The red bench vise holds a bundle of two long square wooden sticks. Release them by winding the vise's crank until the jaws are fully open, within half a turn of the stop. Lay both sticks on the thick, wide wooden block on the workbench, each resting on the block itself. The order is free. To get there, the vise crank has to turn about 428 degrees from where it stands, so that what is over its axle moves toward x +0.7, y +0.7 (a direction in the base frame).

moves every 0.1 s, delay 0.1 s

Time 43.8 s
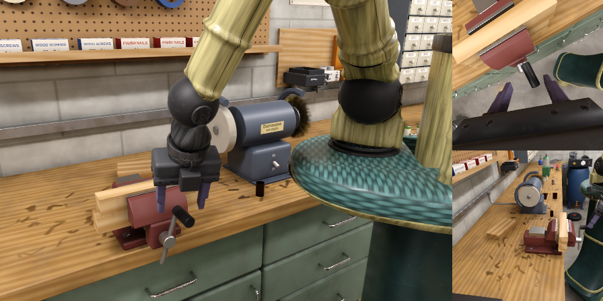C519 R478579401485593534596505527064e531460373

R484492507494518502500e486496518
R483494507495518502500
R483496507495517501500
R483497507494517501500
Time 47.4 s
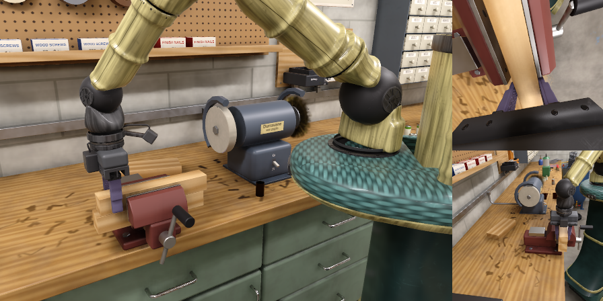C519 R443587416500600500553500415038e497476396

hold
hold
R500496501
R499490502
R499480503
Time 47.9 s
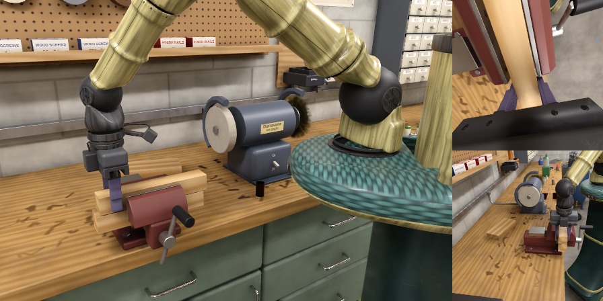C519 R442586416500600500553500415038e497476396

R499472502
R500472501
R500478500
R500489500
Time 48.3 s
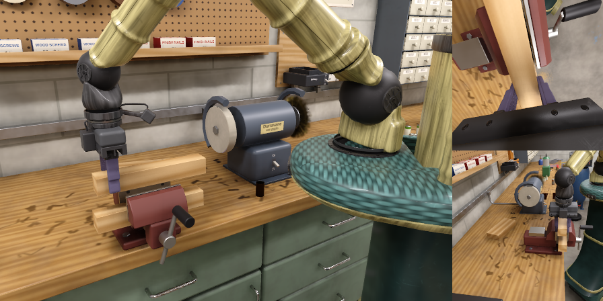C519 R442576417500600500553500415038e501471397

R500496500
hold
hold
R500498506500498500500
R499496514500495500500
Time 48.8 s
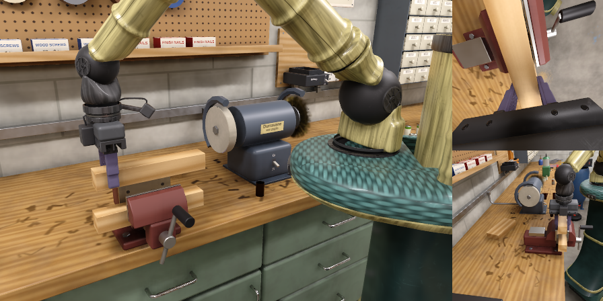C519 R442574417500600500553500415038e502469397

R497494525500491499500
R495492535501488499500
R493493544500485500500
R493494550500482500500
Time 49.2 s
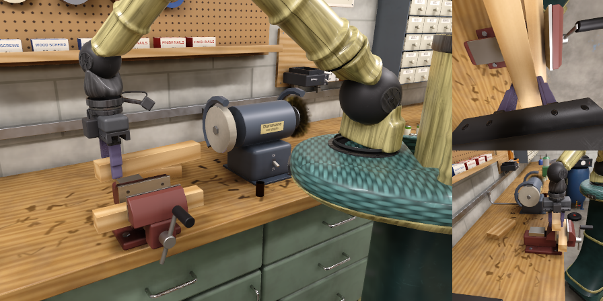C519 R441572427500600500563500422038e500468404

R493497554500481500500
R493500554500481500500
R493504554501482500500
R493507553501482500500
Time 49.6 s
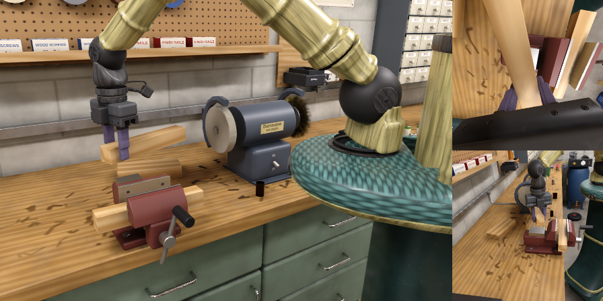C519 R437571449500600500582500443038e496470420

R493510552500482500500
R493514552500482500500
R493519550501483500500
R493525546501484500500
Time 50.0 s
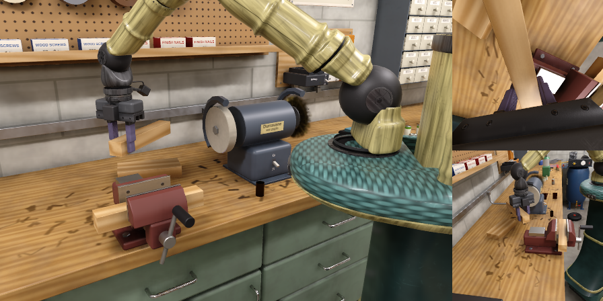C519 R434576472500600500594500467038e491477436

R494530542501485500500
R495533541501486500500
R495532536500488500500
R496527530500490501500
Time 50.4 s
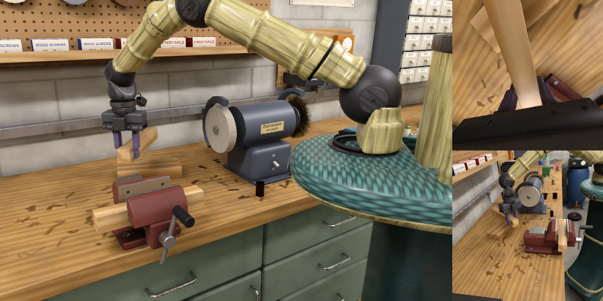C519 R431588490501600500600499490038e486490452

R498519520501493501500
R499511512501496500500
R499504505
R500502502501499500500
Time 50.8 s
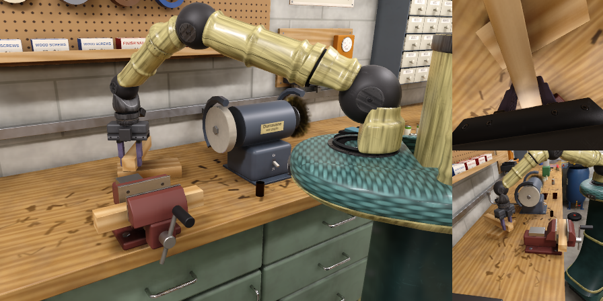C519 R430597500501600500600499502038e485500460

R499499501
hold
R500499500
hold
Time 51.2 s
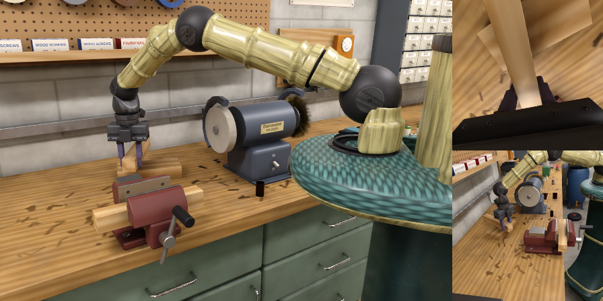C519 R430598501501600500600499503038e485501460

R501500500
R501504500
R501509500
R500513500
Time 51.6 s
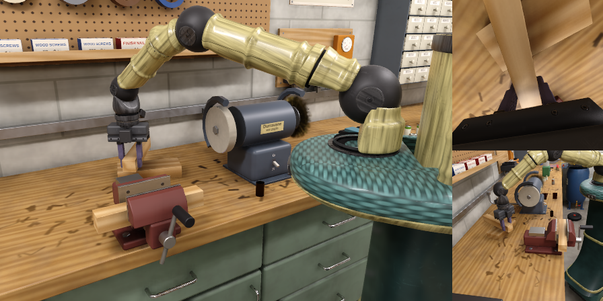C519 R430599501501600500600499502038e485501460

R500515501
R501511501
R501505500
R501502499
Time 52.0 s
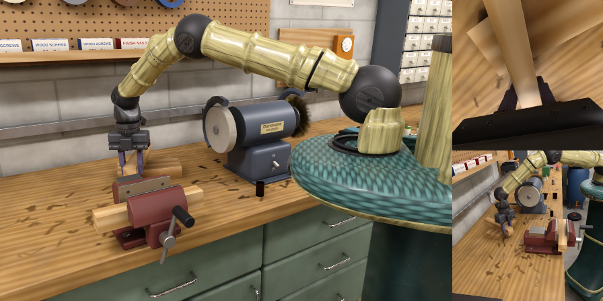C519 R430604501500600501600500502038e484505461

hold
hold
R500499500500500500500
hold
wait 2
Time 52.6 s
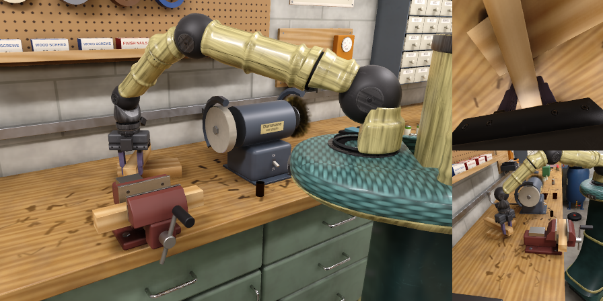C519 R430604501500600501600500503038e484505461

R500500500500500500526
hold
hold
hold
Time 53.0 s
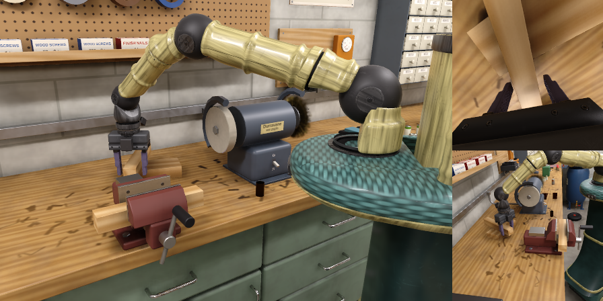C519 R430605501500600501600500503064e484505461

R500498500
R501494500
R501488498499501500500
R501479495499502500500
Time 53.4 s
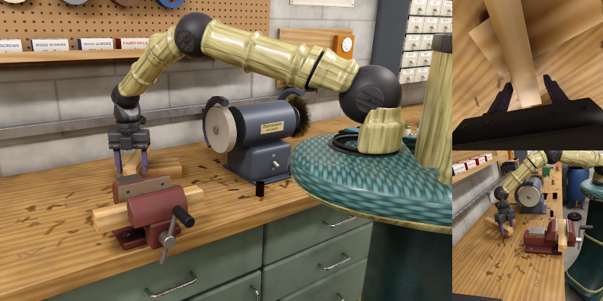C519 R430603501500600501600500502064e484504461

R501471490500503500500
R503466481500506500500
R504465471500510500500
R506468462500513500500
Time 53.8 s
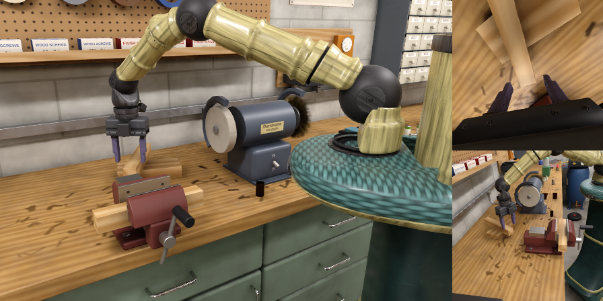C519 R431591495500600500600500495064e486495457

R507472456500515500500
R507475452500517499500
R508477451500518499500
R508481449500518499500
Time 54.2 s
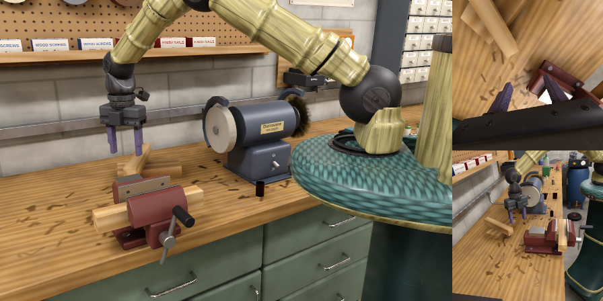C519 R434579476500600500596500472064e489480442

R508484448500518500500
R508487447500518500500
R508490446500518500500
R508494446500518499500
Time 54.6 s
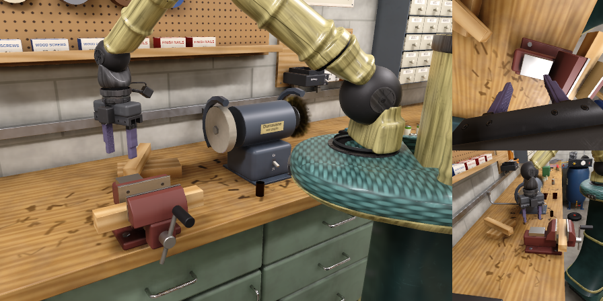C519 R437573453499600500585501447064e495471425

R508498447500519499500
R508504447500519500500
R508508449500518500500
R507510456500515500500
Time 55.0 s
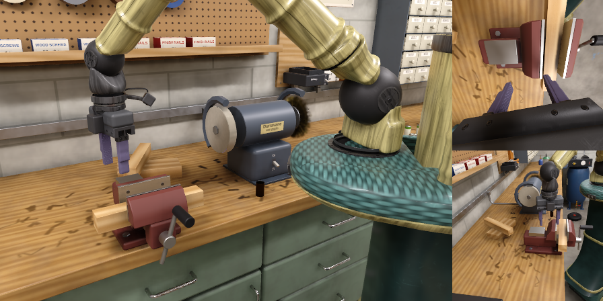C519 R441573430500600500567500426064e499468409

R505510466500512500500
R503508478500508500500
R502506487499505500500
R501503494
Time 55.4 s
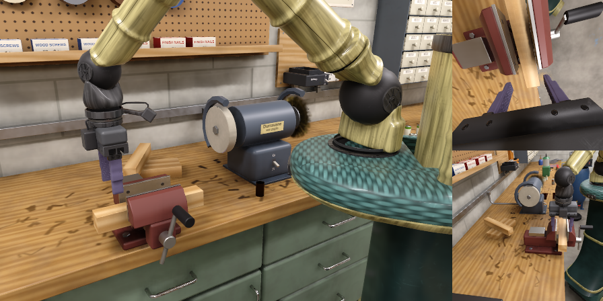C519 R442577417500600501554501416064e501470398

R500501498
hold
hold
R500506500
R500515500
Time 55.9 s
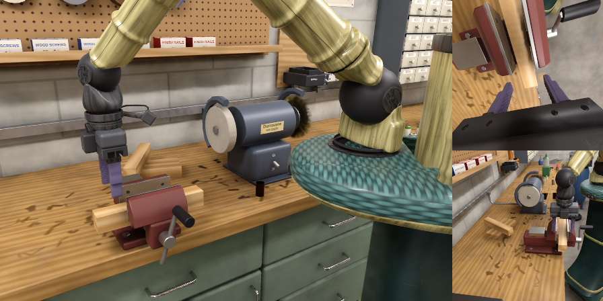C519 R443577416500600500553500415064e501470397

R500525500
R500532500
R501533500
R501529500
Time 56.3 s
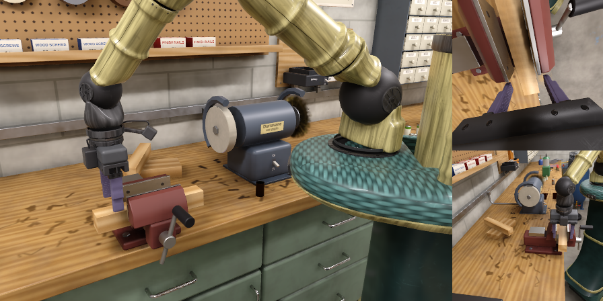C519 R442587416500600500554500416064e497475397

R501520500
R500511500
R500504500
hold
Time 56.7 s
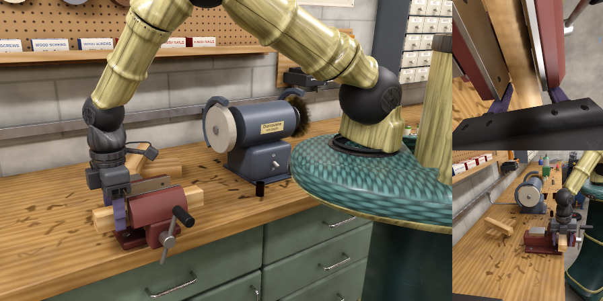C519 R443597416500600500554500416064e493481398

hold
R500500500500500500460
R500500500500500500460
R500500500500500500460
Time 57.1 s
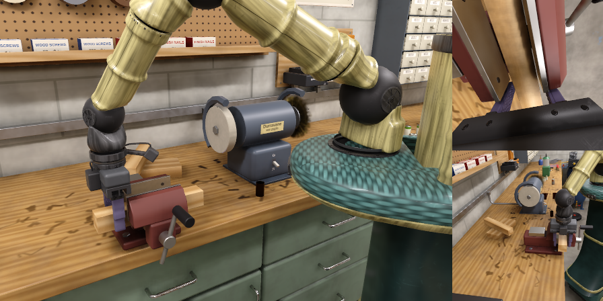C519 R442597416500600500554500416045e493481398

R500499500500500500463
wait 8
R501499500
hold
hold
hold
R500495501
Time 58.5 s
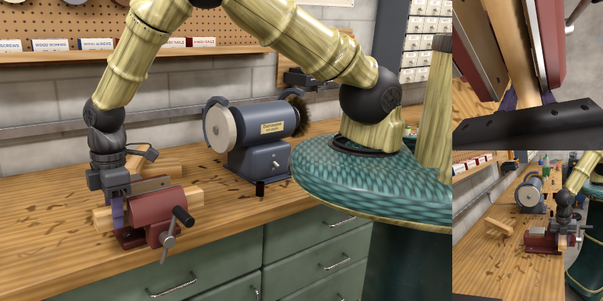C519 R442597416500600499554500416038e493481398

R500489502
R500479502
R500469501
R499462500
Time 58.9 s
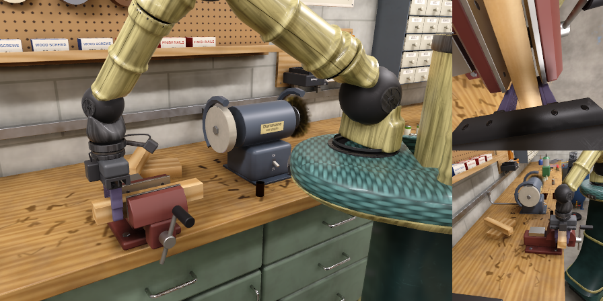C519 R442591416500600499554500416038e495478398

R500460500
R500467500
R500478500
R500489501
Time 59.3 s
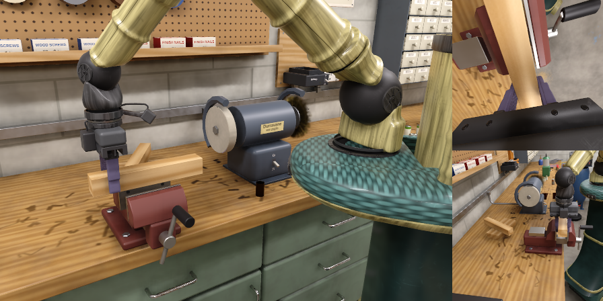C519 R442576416500600499553500416038e501470398

R500496500
hold
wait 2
R501499500501500499500
R501498504501499499500
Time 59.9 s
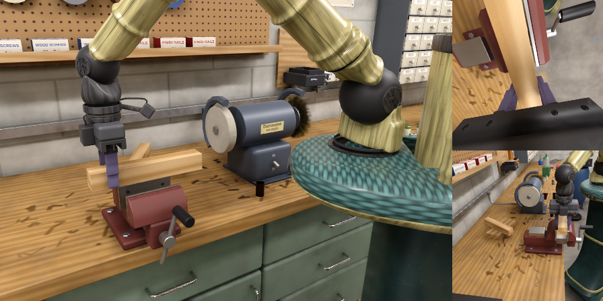C519 R442574416500600500553500415038e502469398

R500497509500497500500
R501495519500494500500
R502493530500490500500
R502492541500487500500
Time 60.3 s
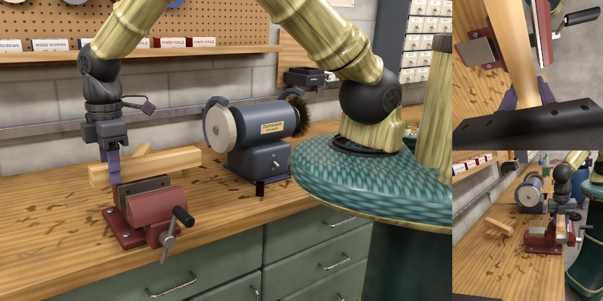C519 R442573420500600500557500418038e502468400

R502493549500484499500
R502496554500483499500
R502499555500482500500
R502502554500482500500
